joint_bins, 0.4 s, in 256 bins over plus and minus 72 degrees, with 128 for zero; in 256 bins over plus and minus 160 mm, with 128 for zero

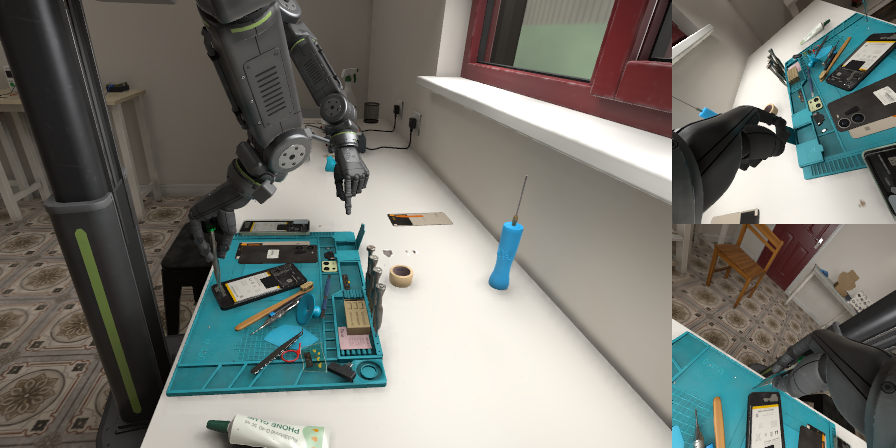R joints 56 69 -123 106 -89 55 47, 149 -339 876, -4 0 -100, -96 28 4, 2, tips 12 32 104, 20 46 106, 5 47 106, -8 34 52, -18 34 47. L joints 59 -2 -120 53 114 -18 -45, 420 -120 842, -6 0 -100, -13 99 1, 0, tips 28 -65 79, 24 -89 104, 5 -33 54, -8 -32 49, -18 -31 46. Torso joints 924. Base. Camera 189 -866 1180, 25 86 -45, 96 -26 2

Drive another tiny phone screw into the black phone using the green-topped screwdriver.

119 129 130 119 141 117 121 0 128 128 128 128 128 128 128 128 128 128 128 128 128 128 128 128 128 128 128 128 128 128 0 128 128 128 128 128 128 128 128 128 128 128 128 128 128 128 128 128 128 128
